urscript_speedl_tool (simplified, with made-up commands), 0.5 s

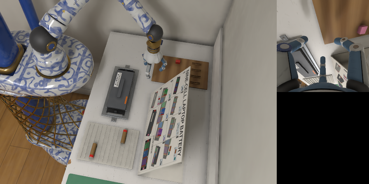R 91 1148 856, 2 100 -4, 58 -4 -81, 78, tips 0 -53 147, 38 21 147, -39 22 147. Base. Camera 1213, 2 85 53, 100 -2 0

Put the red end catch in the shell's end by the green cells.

speedl(in_tool([0.217, 0.006, 0.001, 0.04, -0.04, 0.96]), a=5)
rq_move(166)
set_thumb([0.000, 0.035, 0.000])
set_index([-0.009, -0.006, 0.000])
set_middle([0.014, -0.008, 0.000])
set_base([0.000, 0.000, 0.000])
